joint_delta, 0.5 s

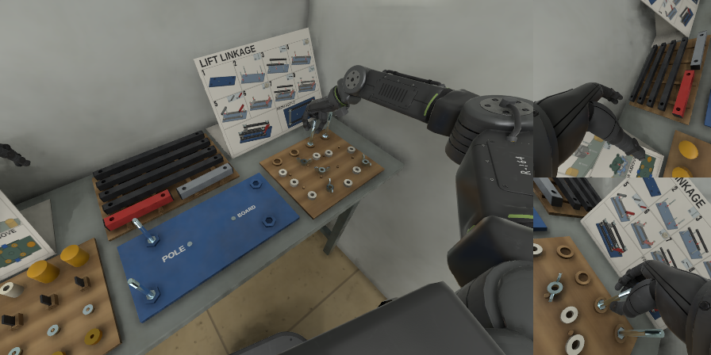R joints 85 55 -97 63 115 -47 -37, 630 -368 80, 0 0 -100, 82 57 0, 19, tips 13 23 105, 20 55 105, 5 55 105, -9 34 55, -18 33 50. L joints 128 71 -124 107 93 -53 15, 528 321 224, 0 0 -100, -94 33 0, 81, tips 13 11 103, 20 -89 104, 5 -89 105, -8 -34 55, -18 -33 50. Torso joints 656. Base. Head -20 50. Camera 126 -27 542, 60 -22 -77, -34 -94 0

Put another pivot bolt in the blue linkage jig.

R499501500500500501499484t500510500i500492500m500491500r500500500l500500500 Lt500500500r500500500l500500500
